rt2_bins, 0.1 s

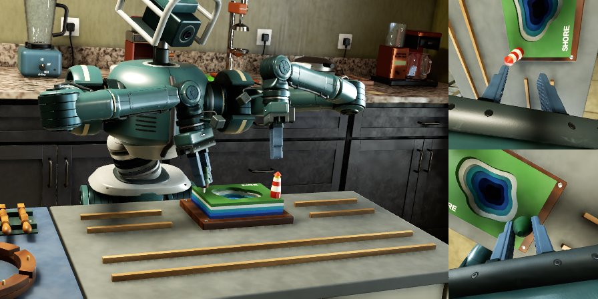R 342 24 86, 24 21 -95, 66 -75 0, 27. L 364 199 153, 30 -3 -95, -90 33 -29, 46. Base. Camera 1707 -528 537, -89 39 -25, 38 92 8

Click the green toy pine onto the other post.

0 128 128 126 128 128 128 215 128 128 128 128 128 128 149 128 128 128
